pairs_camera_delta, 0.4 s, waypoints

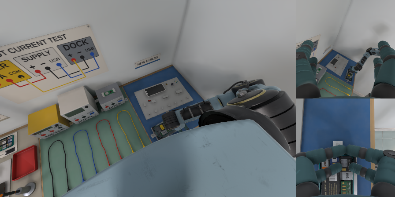R 194 149 693, 43 23 87, 48 76 -44, 0, tips 19 -6 108, 19 7 108, -19 13 109, -19 -14 109. L -452 -65 116, 73 -56 40, 65 36 -67, 112, tips 19 66 131, 19 -66 131, -19 -66 131, -19 66 131. Base. Head -28 60. Camera 720, 0 -50 -87

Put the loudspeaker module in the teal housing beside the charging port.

R: position x=-1 y=+3 z=+3 rotation rx=+0.0 ry=-0.6 rz=-0.2 grip=+1 thumb thumb_x=+0 thumb_y=+1 thumb_z=-1 index index_x=+0 index_y=-1 index_z=-1 middle middle_x=+0 middle_y=-3 middle_z=-2 ring ring_x=+0 ring_y=+4 ring_z=-2 | L: position x=+0 y=+0 z=+0 rotation rx=+0.0 ry=+0.0 rz=+0.0 | base forward=+0 left=+0 turn_left=+0.0
